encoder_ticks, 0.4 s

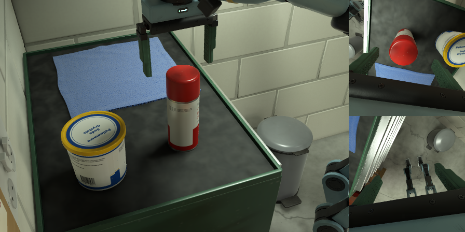R joints 138 6 -88 83 -64 97 -101, 430 37 225, 0 0 -100, 0 -100 0, 110. L joints -4 121 33 93 117 -94 -24, 445 464 199, -2 2 -100, 67 74 0, 110. Torso joints 451. Camera 186 1011 555, 35 -70 -62, -90 -43 -2
3622,2114,1043,2988,1323,3156,899,110,2001,3419,2420,3102,3375,983,1775,110,451

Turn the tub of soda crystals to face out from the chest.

3623,2114,1043,2988,1324,3156,899,110,1881,3596,2443,2819,3380,868,1530,110,450
